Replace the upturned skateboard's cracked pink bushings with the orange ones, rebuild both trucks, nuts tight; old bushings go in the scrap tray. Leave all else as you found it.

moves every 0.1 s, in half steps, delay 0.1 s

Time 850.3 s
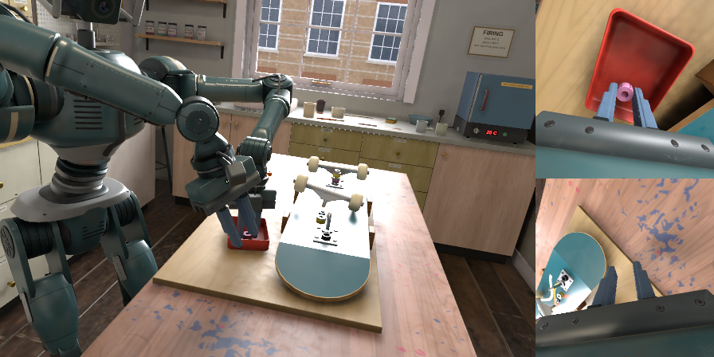C519 R494578400540592505431533436025e403505389 L496614472500600500597500524024e507532542

R418478430500516520500e441502469
R418480430500514520500
R418480430500514520500e446502477
R418480432500516520500e448508478
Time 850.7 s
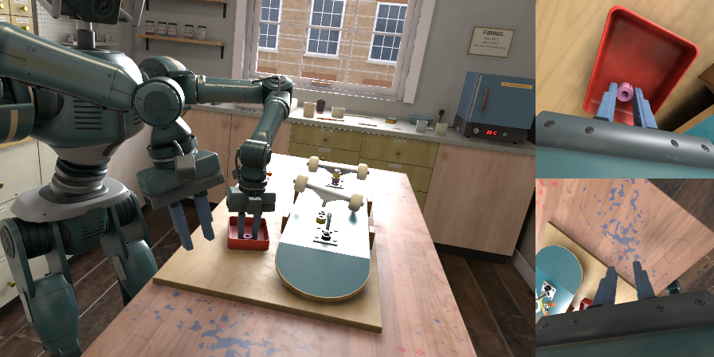C519 R476573385527596501420522444025e390505382 L496615472500600500597500524024e507533542

R418478430502516520500
R418478430502516520500e454508484
R418478432502514520500e457514485
R421480434502514520500
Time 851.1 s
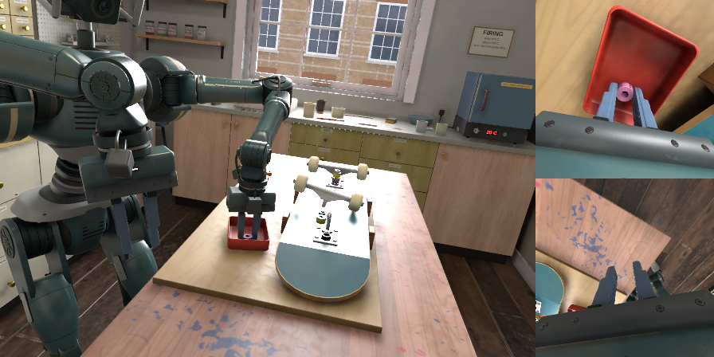C519 R459569370513599499412511454025e379506378 L496615472500600500597500524024e507533542

R428482441502514518500
R447484455500510514500
R465490470501506508500
R482496486502504504500
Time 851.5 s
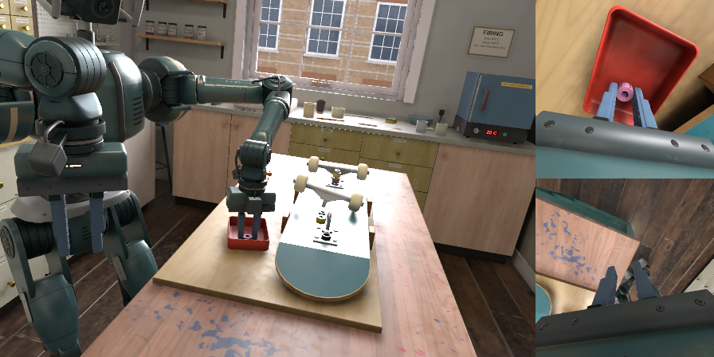C519 R446565360502600500408502461025e372508376 L496615472500600500597500524024e507533542

R495500495500502502500
hold
R502500500
L500504500500500500510
